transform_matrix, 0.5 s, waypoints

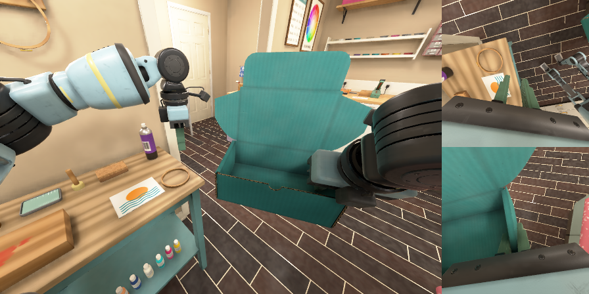R 513 -109 1011, 58 1 -82, 0 -100 0, 9. L 567 264 1022, -1 2 -100, -80 -60 0, 24. Base. Head 18 30. Camera 231 27 1238, 82 27 -50, 31 -95 0
right matrix: 0.817 0.004 0.576 0.513 0.001 -1.000 0.006 -0.109 0.576 -0.004 -0.817 1.011; gripper: 0.009
left matrix: 0.600 -0.800 -0.012 0.567 -0.799 -0.601 0.017 0.264 -0.021 -0.001 -1.000 1.022; gripper: 0.024
base: 0.000 0.000 0.000
head: 0.315 0.524

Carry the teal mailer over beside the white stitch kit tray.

right matrix: 0.814 -0.005 0.581 0.512 -0.003 -1.000 -0.004 -0.107 0.581 0.002 -0.814 1.012; gripper: 0.000
left matrix: 0.607 -0.795 0.001 0.565 -0.795 -0.606 0.014 0.264 -0.010 -0.009 -1.000 1.023
base: 0.033 -0.010 -0.081
